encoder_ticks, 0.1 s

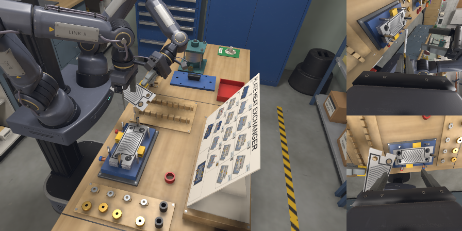R joints 2 11 27 105 -24 75 33, 380 -155 240, 0 0 -100, 0 -100 0, 92. L joints 5 38 21 96 29 70 -24, 395 -21 209, -41 -77 -49, -24 -43 87, 3. Torso joints 481. Base. Camera 668 -753 756, -15 72 -67, 97 24 4
2069,2172,2350,3244,1774,2903,2420,92,2101,2480,2289,3135,2376,2841,1770,3,481,0,0,2048

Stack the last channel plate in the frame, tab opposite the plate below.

2039,2189,2361,3229,1773,2917,2458,92,2187,2500,2335,3212,2528,2747,1682,0,481,0,0,2048
